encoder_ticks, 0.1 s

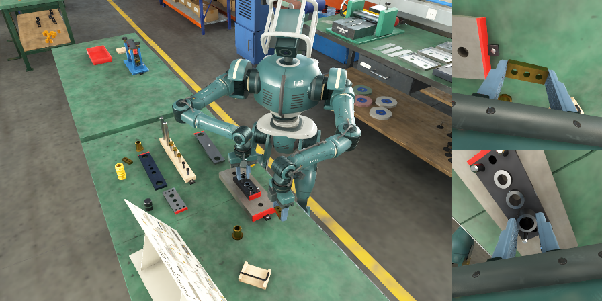R joints 82 34 -90 109 -97 88 45, 408 -99 77, -1 0 -100, 50 -87 -1, 28. L joints 84 13 -83 56 83 -91 -11, 589 89 104, 0 0 -100, 80 60 -1, 56. Torso joints 381. Base. Camera 1486 212 1067, -75 -27 -61, -31 95 -4
2976,2433,1030,3291,939,3053,2564,28,3007,2193,1099,2681,2990,1009,1924,56,381,0,0,2048

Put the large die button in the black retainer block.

2971,2435,1026,3290,934,3048,2562,0,3008,2191,1099,2678,2990,1008,1922,46,380,0,0,2048
